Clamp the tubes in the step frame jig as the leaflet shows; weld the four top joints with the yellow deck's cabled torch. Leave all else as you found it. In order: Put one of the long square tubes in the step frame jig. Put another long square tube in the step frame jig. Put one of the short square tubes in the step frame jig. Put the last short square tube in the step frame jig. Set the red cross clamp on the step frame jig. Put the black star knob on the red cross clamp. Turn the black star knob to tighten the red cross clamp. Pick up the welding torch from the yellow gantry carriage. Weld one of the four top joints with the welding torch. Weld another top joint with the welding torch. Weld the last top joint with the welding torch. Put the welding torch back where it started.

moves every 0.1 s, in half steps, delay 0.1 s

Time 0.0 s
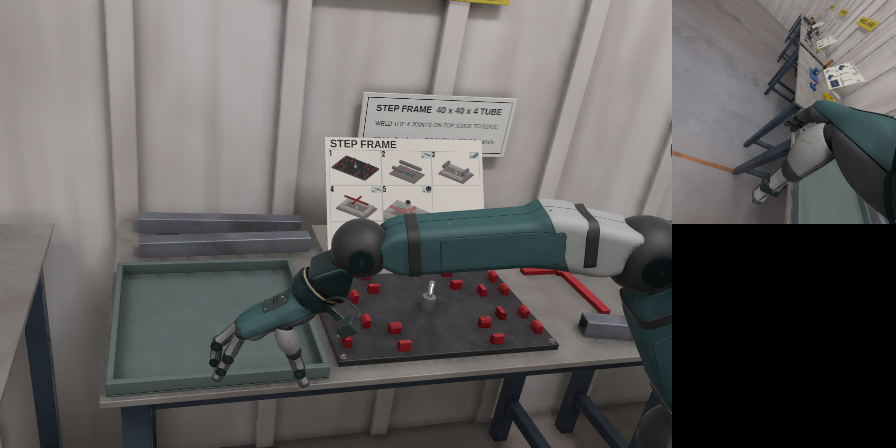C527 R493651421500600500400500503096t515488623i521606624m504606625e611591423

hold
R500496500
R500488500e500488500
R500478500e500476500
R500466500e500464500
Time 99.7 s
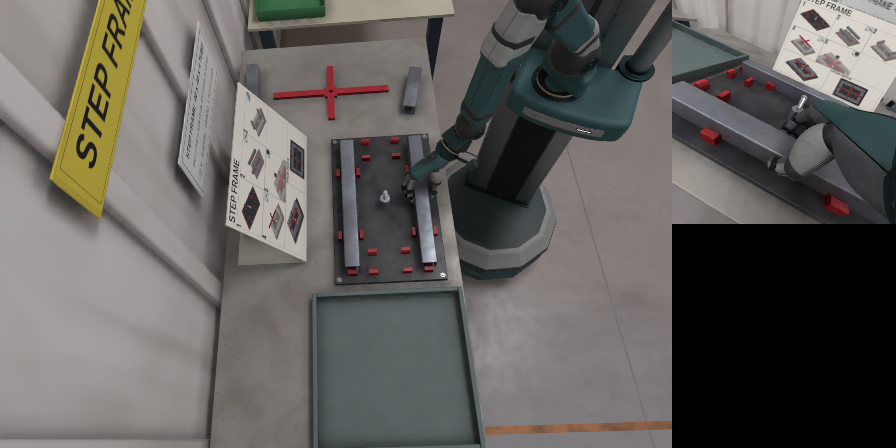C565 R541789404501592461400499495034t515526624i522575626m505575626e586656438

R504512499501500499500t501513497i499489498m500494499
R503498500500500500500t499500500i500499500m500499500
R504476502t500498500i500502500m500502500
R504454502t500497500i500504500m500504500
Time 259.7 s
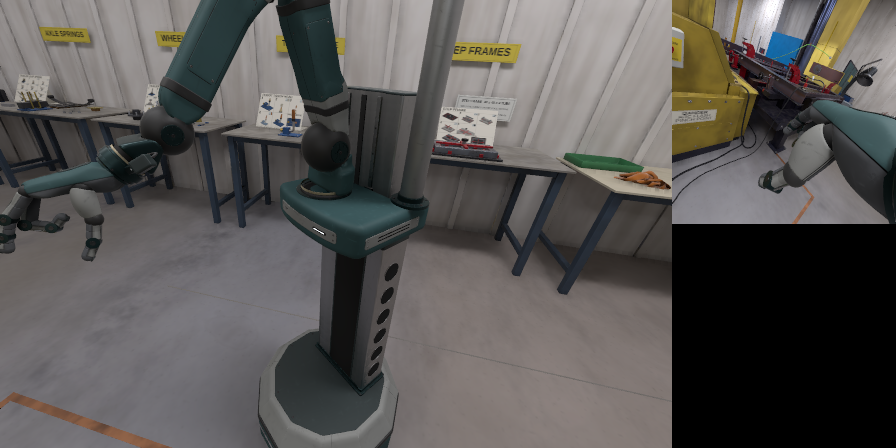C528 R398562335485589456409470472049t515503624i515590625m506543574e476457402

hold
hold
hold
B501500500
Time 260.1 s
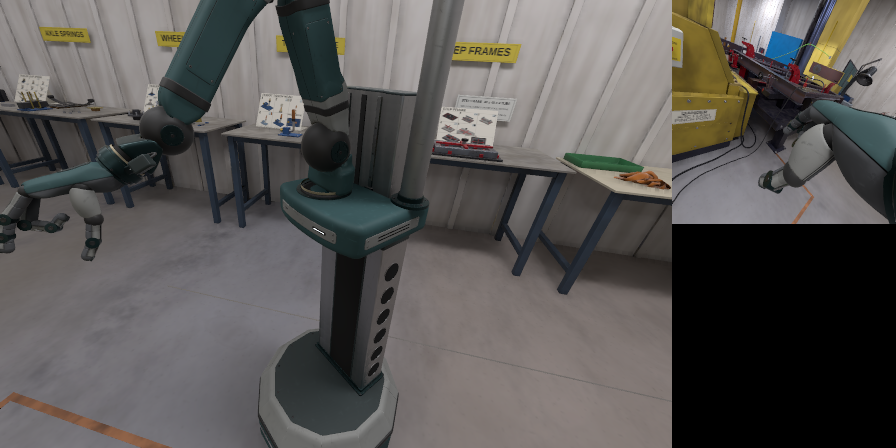C528 R398562335484589456408470473049t515503624i515590625m506543574e476457402

B505500501
B510500502
B514500502
B518500503
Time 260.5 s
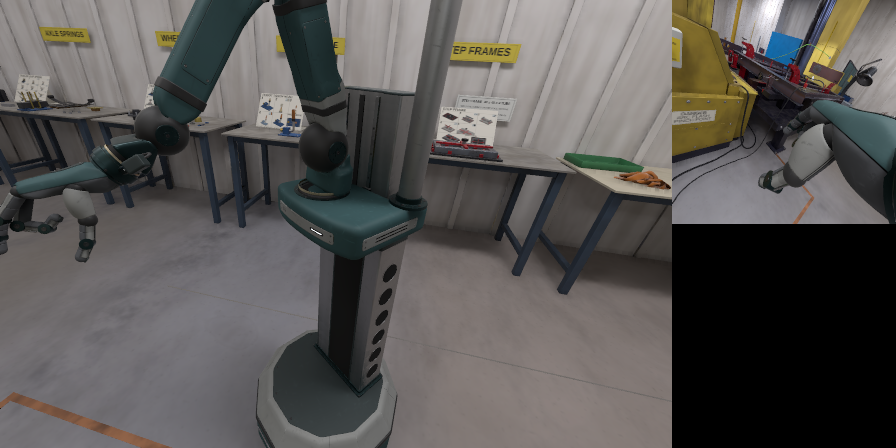C528 R396562333484589456409470472049t515503624i515590625m506543574e473457400

B523500504
B528500505
B532500505
B536500506
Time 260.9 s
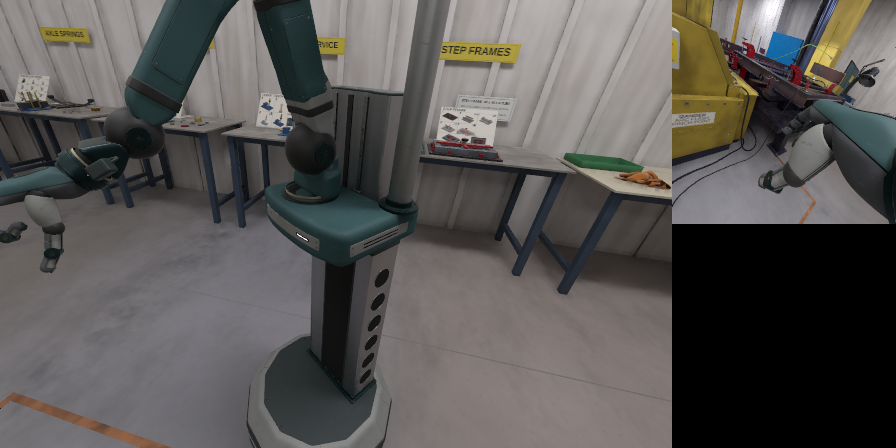C528 R388562324485589457409470472049t515503624i515590625m506543574e465457393

B540500506
B544500506
B548500505
B552500505
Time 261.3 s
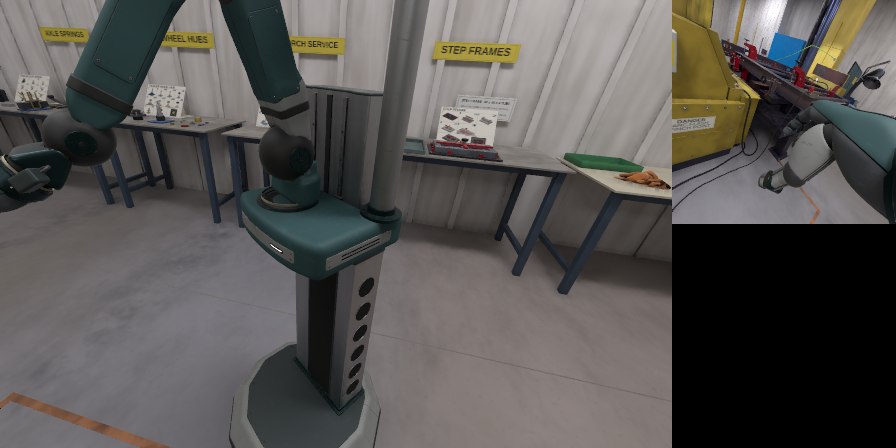C528 R376562311486589456409470470049t515503624i515590625m506543574e452457380

B556500506
B558501507
B561501507
B564501505
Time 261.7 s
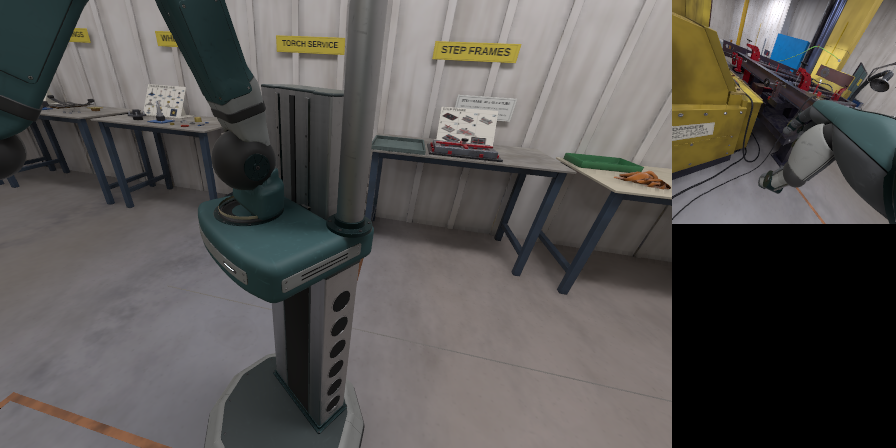C528 R357562290486589456410470468049t515503624i515590625m506543574e435457364

B567500505
B569501507
B572501508
B574501507
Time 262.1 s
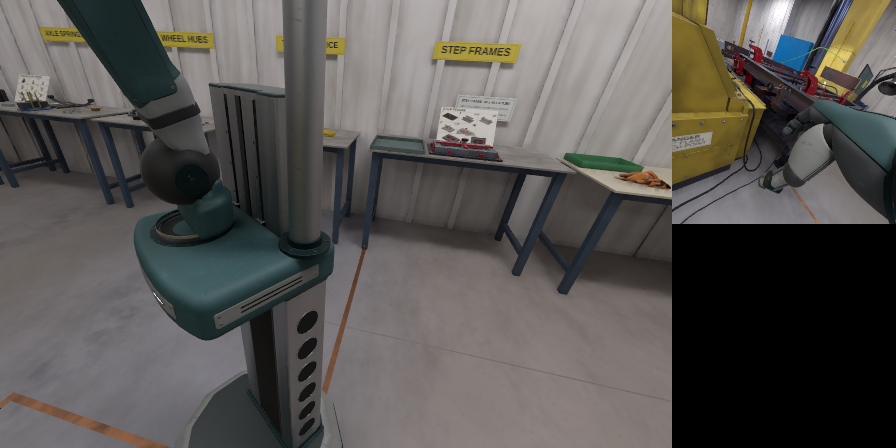C528 R338562268488589455410471466049t515503624i515590625m506543574e414457344

B575500506
B576500507
B577501508
B578501509
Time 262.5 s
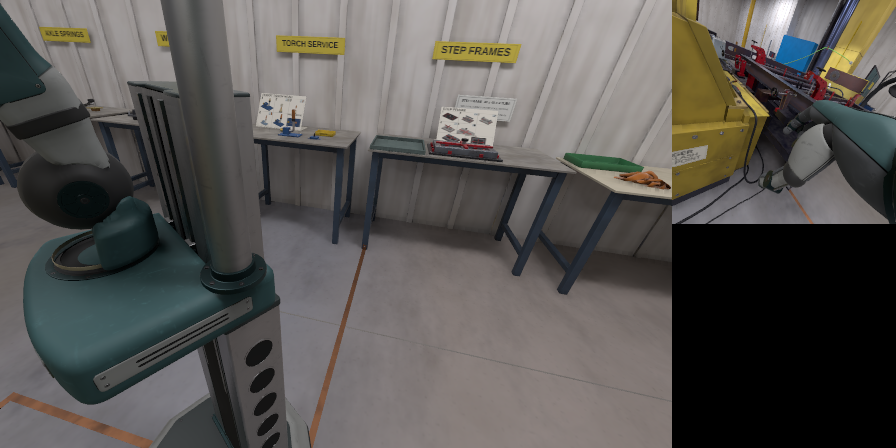C528 R320562246489589455411471465049t515503624i515590625m506543574e392457321

B578501507
B579500507
B579500508
B579501509
